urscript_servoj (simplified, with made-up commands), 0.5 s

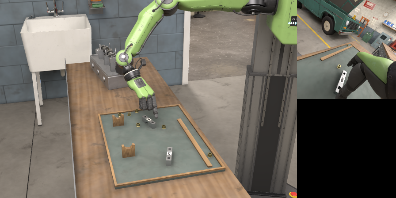R joints -58 95 64 55 64, 315 -558 928, -2 11 -99, 75 66 6, 64, tips 15 -8 124, 15 99 126, 6 44 74, -10 40 66. Torso joints 778. Base. Camera 1528 -382 1562, -89 -13 -43, -14 99 -1
servoj([-1.0042, 1.6560, 1.1146, 0.9633, 1.1134])
rq_move(84)
set_thumb([0.015, -0.008, 0.124])
set_index([0.015, 0.099, 0.126])
set_middle([0.006, 0.044, 0.074])
set_ring([-0.010, 0.040, 0.066])
set_torso([0.778])
set_base([0.000, 0.000, 0.0000])

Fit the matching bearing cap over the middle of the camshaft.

servoj([-1.0039, 1.6570, 1.1116, 0.9657, 1.1140])
rq_move(85)
set_thumb([0.015, -0.007, 0.124])
set_index([0.015, 0.101, 0.126])
set_middle([0.006, 0.043, 0.074])
set_torso([0.768])
set_base([0.000, 0.000, 0.0004])
